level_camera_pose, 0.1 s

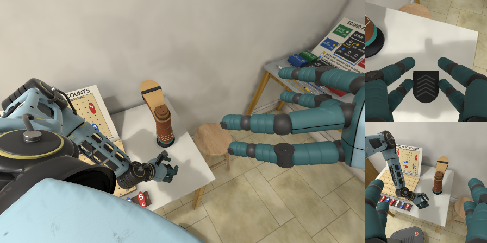R 107 160 144, -61 50 61, 72 4 69, 112, tips 19 -66 131, 19 66 131, -19 66 131, -19 -66 131. L -55 687 281, 47 77 44, 68 0 -73, 30, tips 19 23 131, 19 -23 131, -19 -27 133, -19 26 132. Base. Camera 1564, 0 80 61, 100 0 0
R527540286439550561572504569112t500500500i500500500m500500500r500500500 L486672320547577544568500427030t500500500i500500500m500500500r500500500 B500500500

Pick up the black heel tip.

L489657328532577555586500449029t500499500m500510498r500491498
